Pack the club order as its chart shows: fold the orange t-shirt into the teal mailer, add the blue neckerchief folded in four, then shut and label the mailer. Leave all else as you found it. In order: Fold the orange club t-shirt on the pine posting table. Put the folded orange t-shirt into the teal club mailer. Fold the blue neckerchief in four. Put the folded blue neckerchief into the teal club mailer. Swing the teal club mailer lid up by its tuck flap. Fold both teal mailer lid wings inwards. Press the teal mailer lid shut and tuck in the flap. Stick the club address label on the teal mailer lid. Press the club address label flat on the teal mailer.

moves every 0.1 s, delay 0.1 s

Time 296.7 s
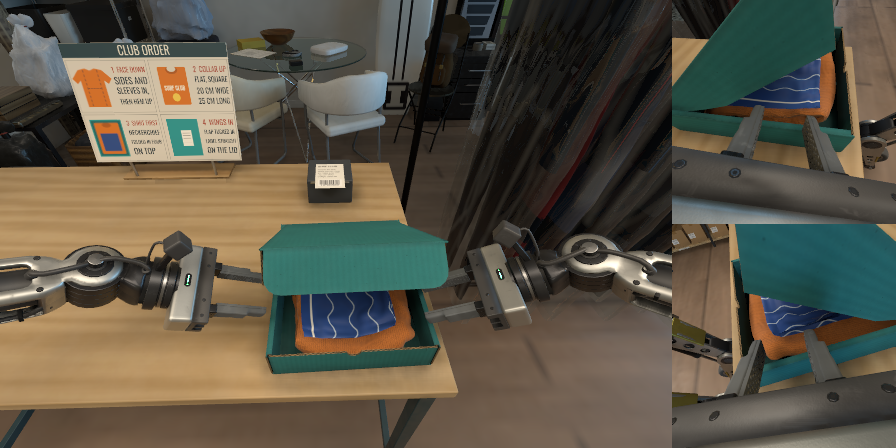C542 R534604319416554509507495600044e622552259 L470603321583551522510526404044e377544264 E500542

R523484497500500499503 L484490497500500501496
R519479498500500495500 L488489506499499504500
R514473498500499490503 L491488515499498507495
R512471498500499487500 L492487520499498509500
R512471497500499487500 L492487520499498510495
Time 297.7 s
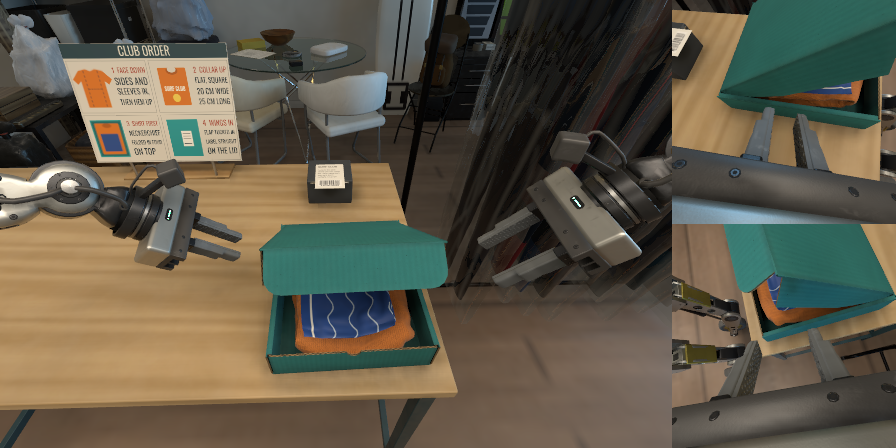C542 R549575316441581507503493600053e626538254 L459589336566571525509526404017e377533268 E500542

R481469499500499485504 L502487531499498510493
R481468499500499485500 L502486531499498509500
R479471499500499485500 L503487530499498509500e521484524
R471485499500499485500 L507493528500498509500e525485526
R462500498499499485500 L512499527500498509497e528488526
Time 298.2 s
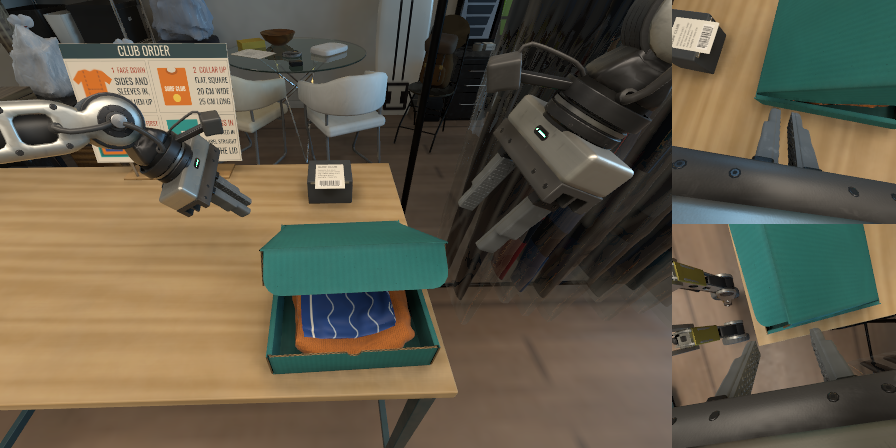C542 R538559316467594507499492600057e616532275 L461582353551582526507526404010e387525282 E500542

R457506498499499485500 L513503527500498510500
R456506499500499486500 L513502528500498510495
R456505498501499486500e445481534 L513502527499498509500
R459506498500499486500 L514503525499498509500
R470510500500499491500 L516506521500498507500
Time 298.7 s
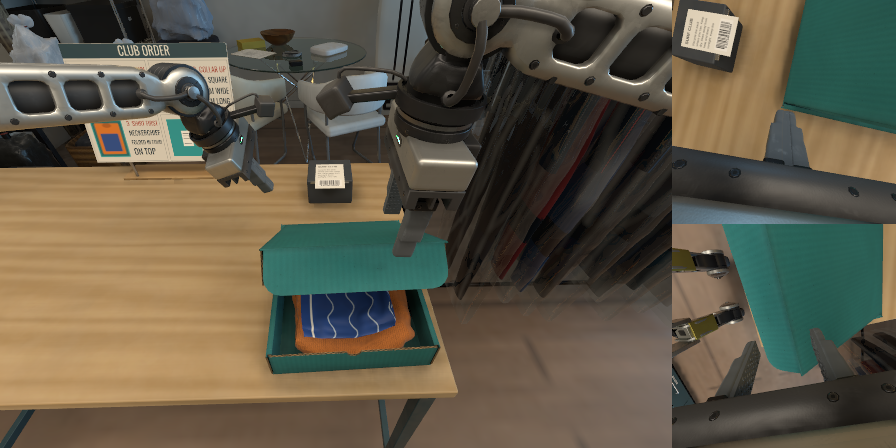C542 R514561315495600506495494600057e590523298 L468583368535590526506526404000e405520296 E500542

R483515501 L517509517500499504500
R489518502 L518511514500499503500
R489518503 L519511514500499503500
R488517503 L518512514500500503500
R489516502 L516510513500500503500
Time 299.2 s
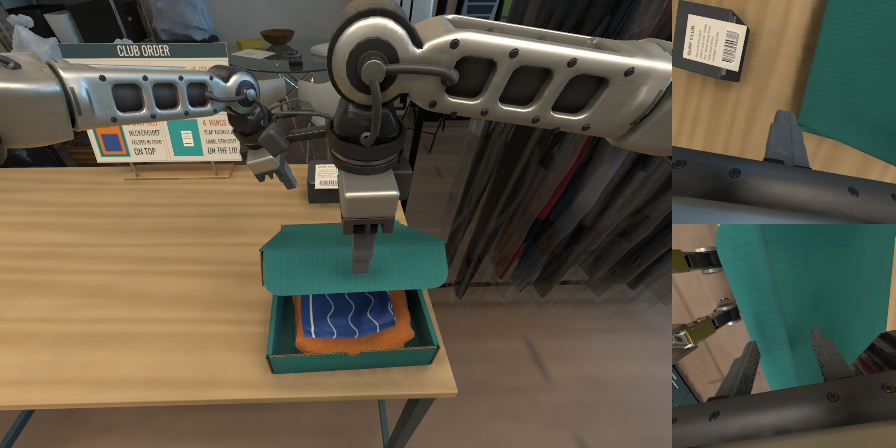C542 R505570316500600506494494600057e576524304 L478589377527593526506525403000e422523304 E500542

R494510501 L510506508
hold
L500500500
hold
R500500500499500500495
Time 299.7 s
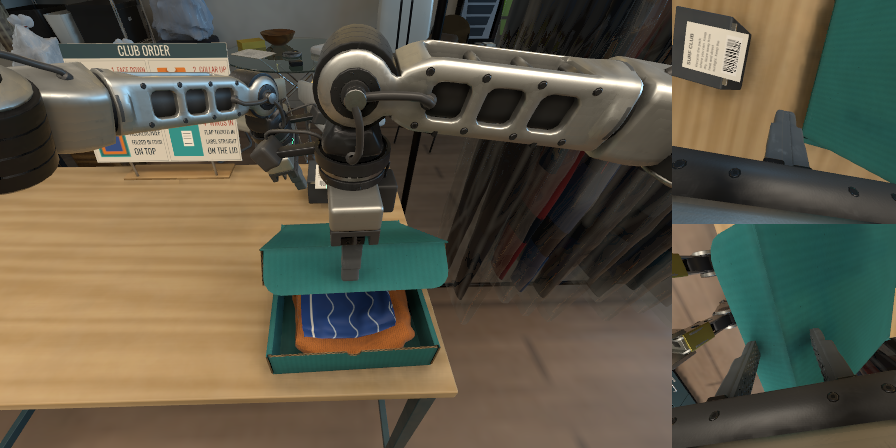C542 R503574316500600506494494600057e574526305 L482591380525593526505525403000e430526306 E500542

R500501499495500500500
R500504497491500500500
R500509495496500500500
R500512494503500500500
R500514492506500500500
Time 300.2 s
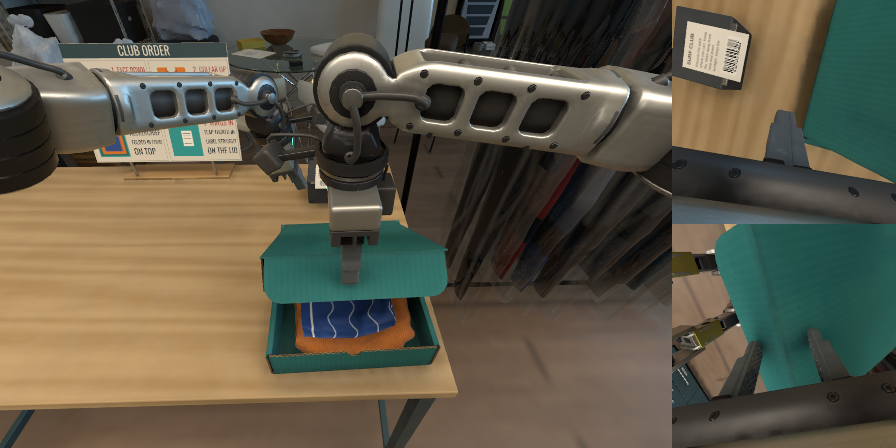C542 R503575315500600499495501600052e574528305 L482591380525593526505526403000e430526306 E500542

R501514492506500500500
R501512494505500501500
R500511495504500501500
R500511495504500500500
R500510495504500500500
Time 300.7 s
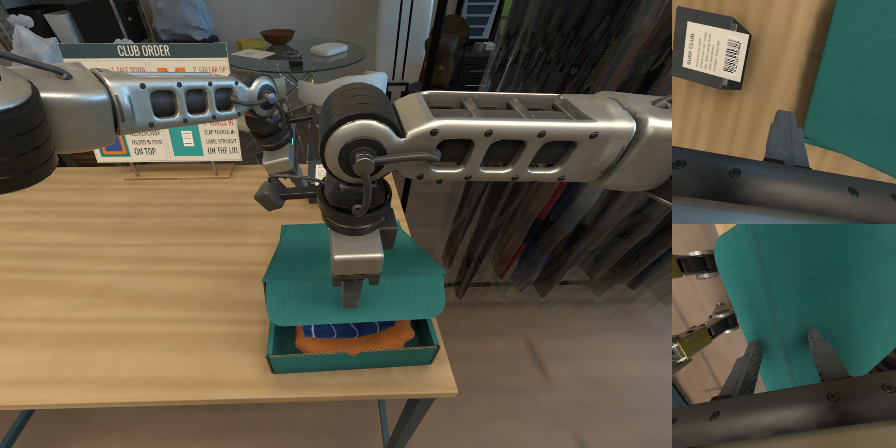C542 R503582312499600509495490599052e576530304 L482591380525593526505526403000e430526306 E500542

R500510496504500500500
R501510496504500500500
R500506498
R500503499
hold
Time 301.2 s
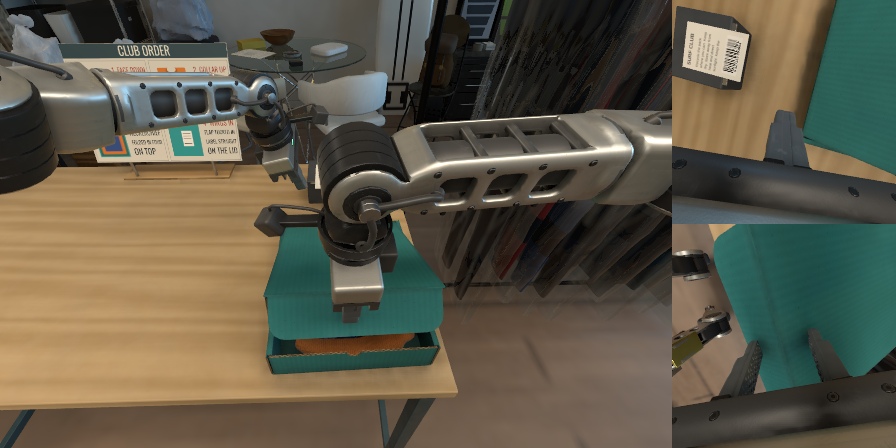C542 R503587310499599517495483598052e576532304 L482591380525593526505526403000e430526306 E500542

hold
R500505499502500500500 L507507501
R500509497504500500500 L514515502
R501511497505500501500 L517518503
R501511497505500501500 L517517503
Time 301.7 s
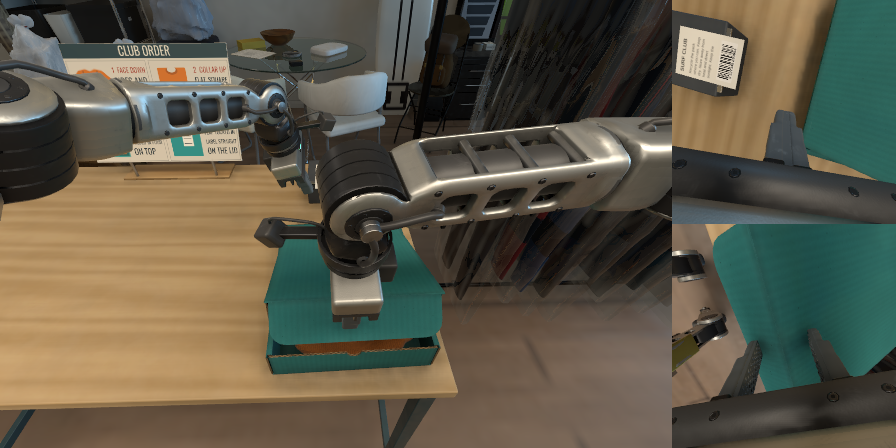C542 R503589309499598521495479598052e575533304 L486595381525593526505525403000e433528307 E500542

R500512497505500500500 L517516502
R500511497505500500500 L517517502
R500509497505500500500 L515519501
R500507498504500500497 L514522500
R500507499504500501497 L512523499
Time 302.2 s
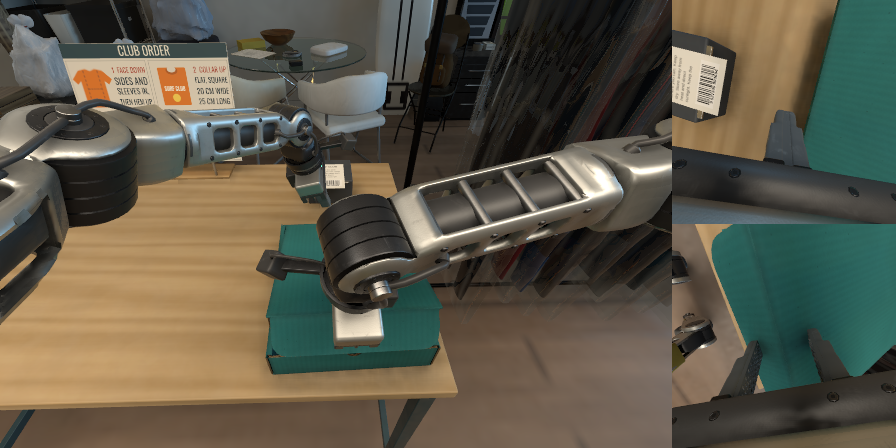C542 R503594307498595530495470595052e575536305 L494604381525593526505525403000e443535308 E500542

R500508499504500501500 L512522498
R500508500505500500500 L509519497
R500506501506500500500 L504515496
L501508497
hold
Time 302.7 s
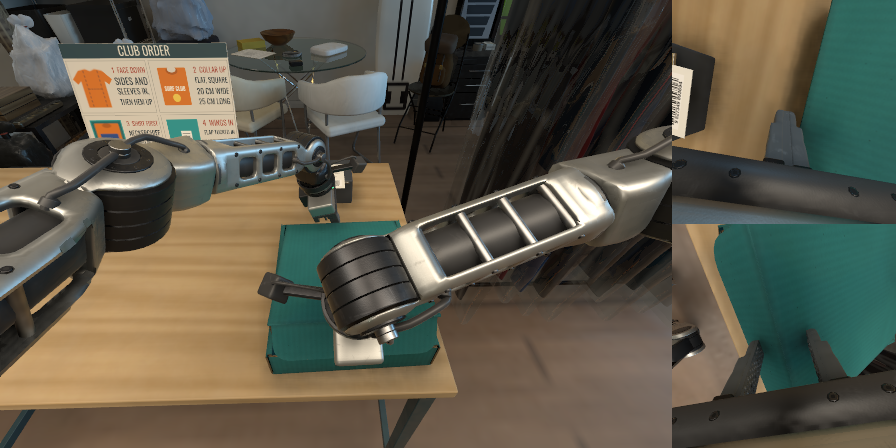C542 R503598307498592539495461592049e573538305 L499615380525593526505525403000e449542307 E500542

hold
hold
R500501501503500500497
R500501501506500500500
R500501501507500500500
R500502502507500501500
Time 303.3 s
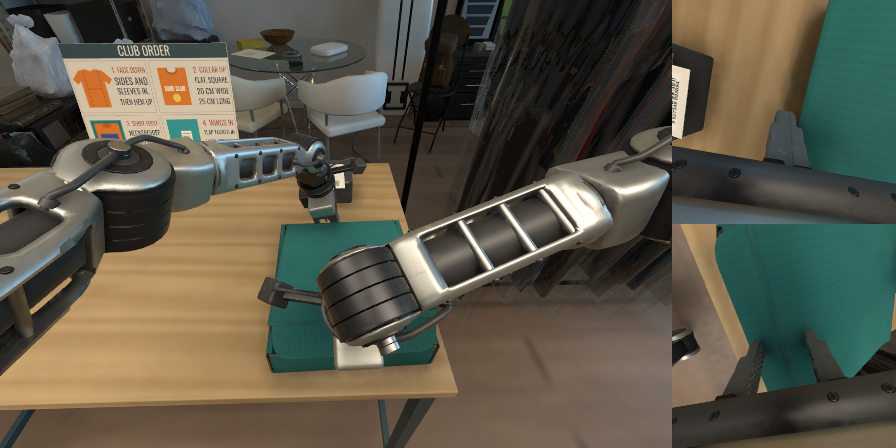C542 R503598307498590543495457590046e573538305 L499615380525593526505526403000e449542307 E500542

R500502503507500501500
R500502502507500500496
R500502502508500500500
R500502503508500500500
R500501503507500500497
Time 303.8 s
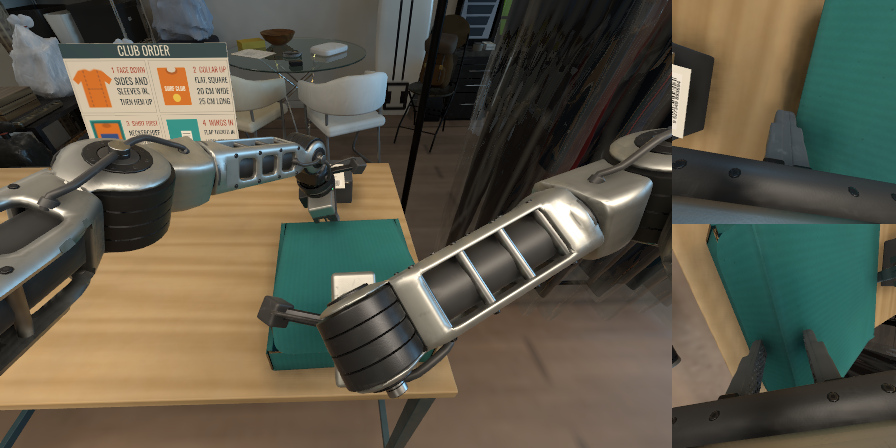C542 R503599308497583555495444583042e570539306 L499615380525593526505526404000e449542307 E500542

R499501502507500501500
R500501502507500501500e491497501
R500501503507500500500e489493502
R500501503507500500500e489493502
R500501503507500501496e488494501
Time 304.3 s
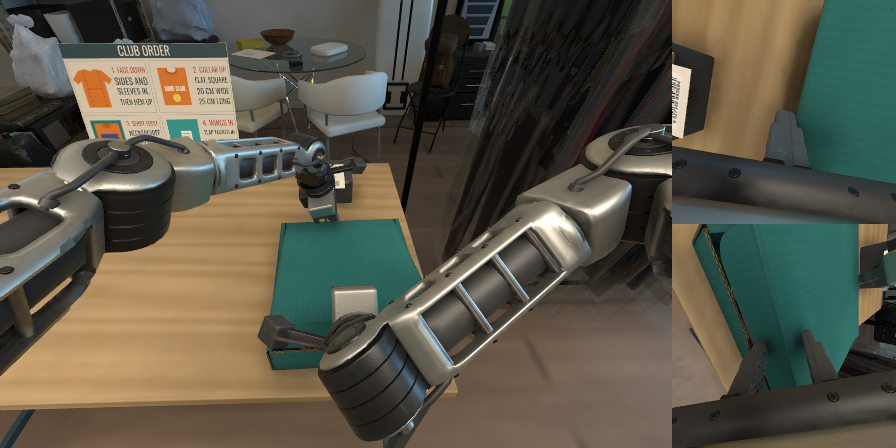C542 R503600309496575566496434575039e566538306 L499615380525593526505526404000e449542307 E500542

R500500503507500501500e489495501
R500501503506500500500e489496501
R500500503504500500500
hold
R500500502
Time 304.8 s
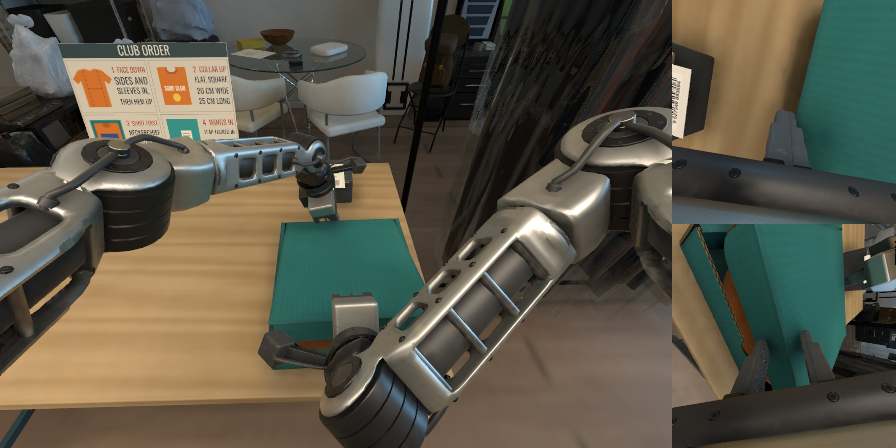C542 R503600309495568573496426568036e561536307 L499615380525593526505526404000e449542307 E500542

hold
hold
R500503501501501500500e495496501
R500505501502501500500e492497501
R500506501503500500500e489497500
R500506501503500500500e490496501
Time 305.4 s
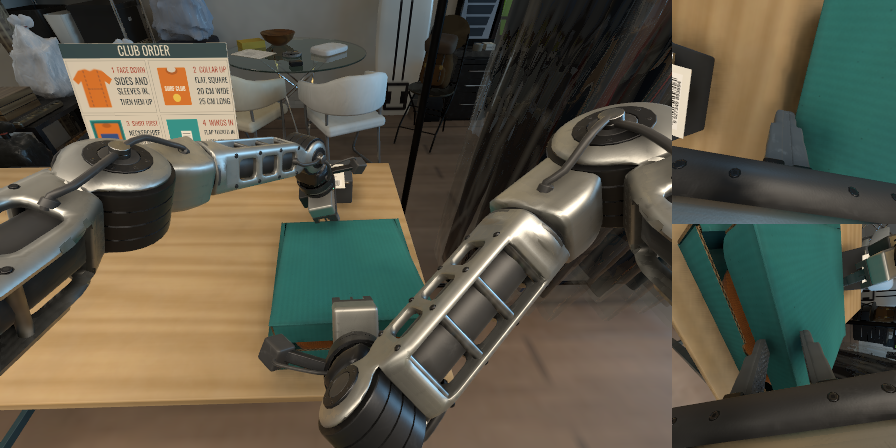C542 R503601309496567575497425566036e559535307 L499615380525593526505526404000e449542307 E500542

R500506501
R500506501501500500500 L500501499
R501506501501500500500
R501506500
R500505500495500499500
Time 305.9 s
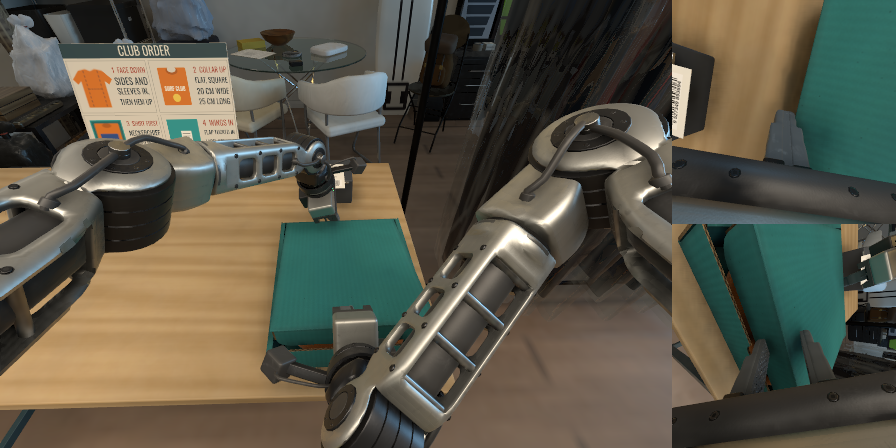C542 R503604309495564577496423563036e555536307 L499615380525593526505526404000e449542307 E500542

R500505500489500499500
R500504501486500499500
R501503501486500499500
R501503501486500499500
R500503500486500499500
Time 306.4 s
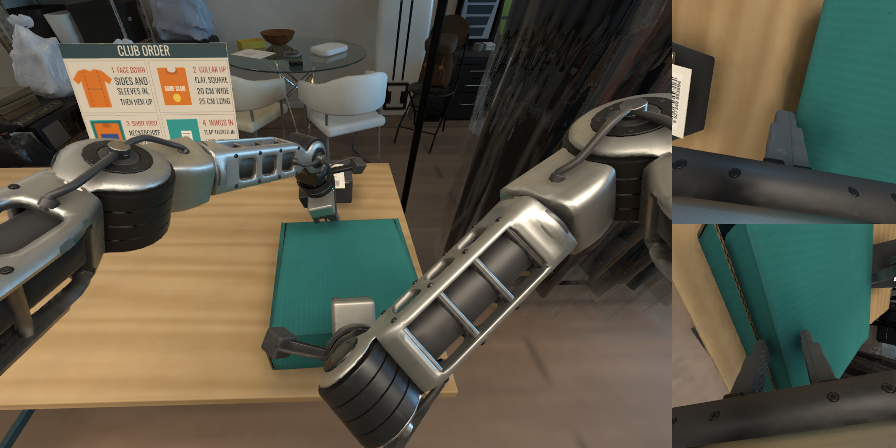C542 R503606308496578562495438578036e561533307 L499615380525593526505526404000e449542307 E500542

R500503500487500500500
R500503500487500500500
R500503499487500499500
R500503499487500499500
R500503499487500499500
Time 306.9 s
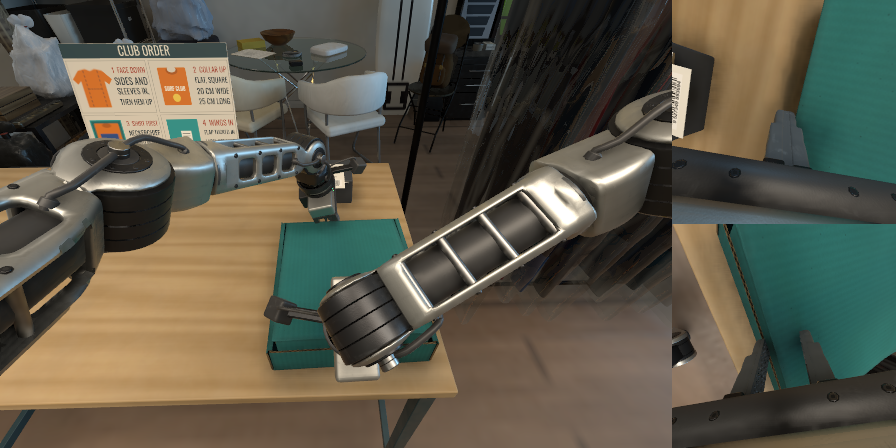C542 R503607308497590543495457590035e568531306 L499615380525593526505526404000e449542307 E500542

R500503499487500499500
R500504499487500500500
R500505499488500500500
R500504499489500499500
R500504499489500499500
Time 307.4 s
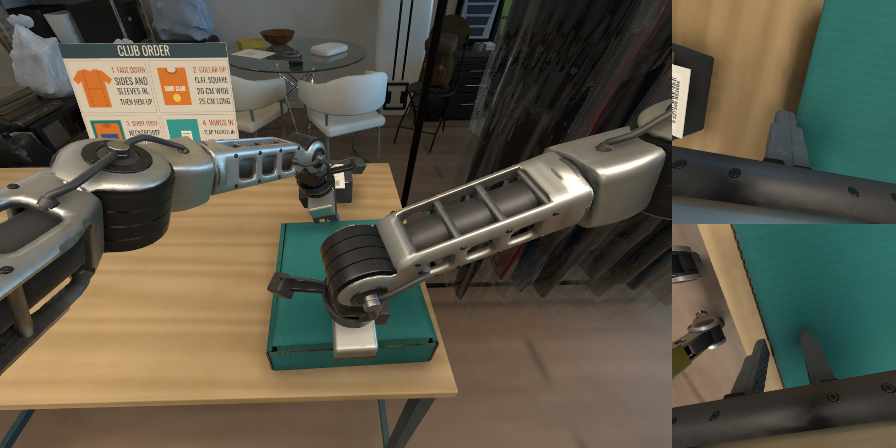C542 R503609308499598518494482598035e572532305 L499615380525593526505526403000e449542307 E500542

R500506499488500499500
R500507500488500499500
R500505500492500500500
hold
R500501500
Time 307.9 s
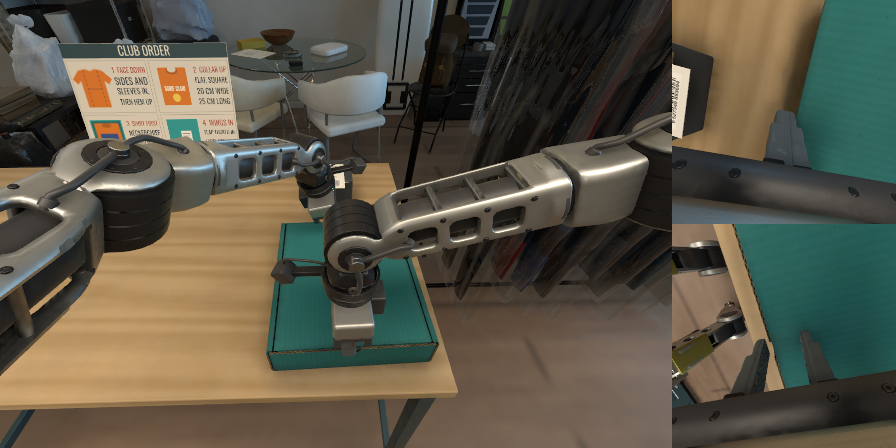C542 R503611307499600500494500600035e572535305 L499615380525593526505526403000e449542307 E500542

hold
R500500500 L499499501
R500497502502500500500e498493501 L497493502
R500492505504500500497e498491501 L495486505
R499490506504500500500e499491500 L494483506
R499490506504500500500e499492500 L494484505
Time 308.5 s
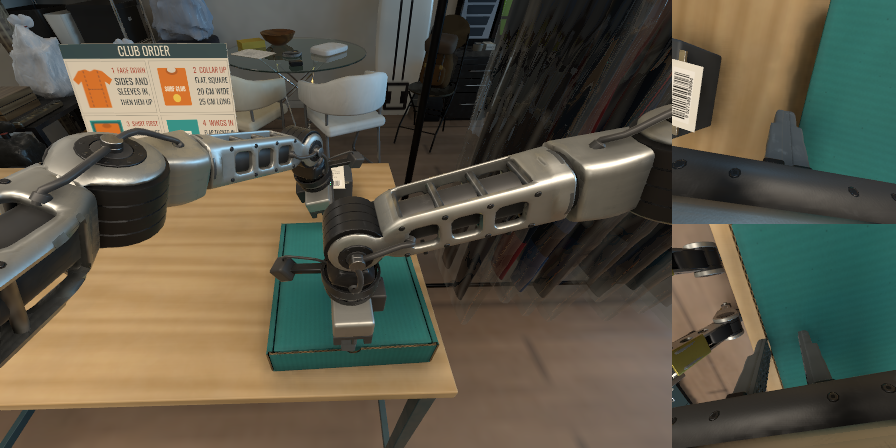C542 R503609309500600504494496600032e572533305 L497612381525593526505526403000e448541307 E500542

R500490505504500500500 L494484505
R500490507505500500500 L492483504
R499490515508501500500 L481484497500500499500
R498490522511501500497 L470485489500500498500
R498489525512500500500 L465485484499501497500
